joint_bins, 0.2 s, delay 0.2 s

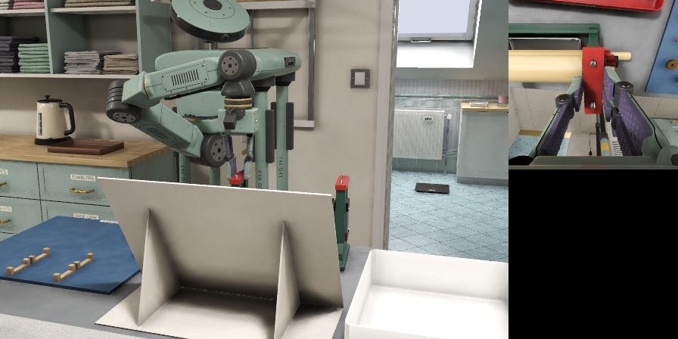R joints 22 117 -71 97 -60 103 78, 602 255 1061, 0 0 -100, 10 -99 0, 24. Torso joints 617. Base. Camera 1814 730 1358, -92 -33 -22, -34 94 -1

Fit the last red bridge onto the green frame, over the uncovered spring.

128 128 128 128 128 128 128 76 128 128 128 128
